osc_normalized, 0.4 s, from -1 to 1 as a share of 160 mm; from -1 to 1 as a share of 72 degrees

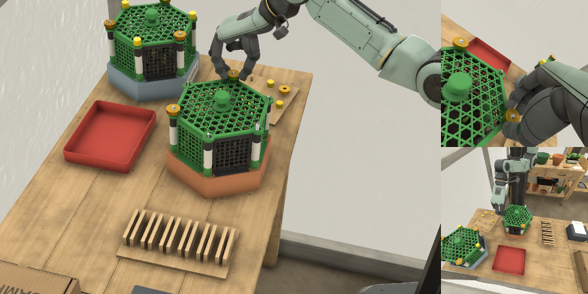R 280 -528 187, 1 -1 -100, 58 -81 1, 21, tips 19 36 148, 30 76 150, 8 77 150, -13 52 68. Camera 1018 432 1038, -44 -60 -67, -82 57 3

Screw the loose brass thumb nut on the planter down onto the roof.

[0.004, 0.004, -0.004, 0.005, -0.003, -0.360, 0.90, 0.003, -0.011, 0.001, 0.000, 0.000, 0.000, 0.000, 0.000, 0.000, 0.000, 0.000, 0.000]
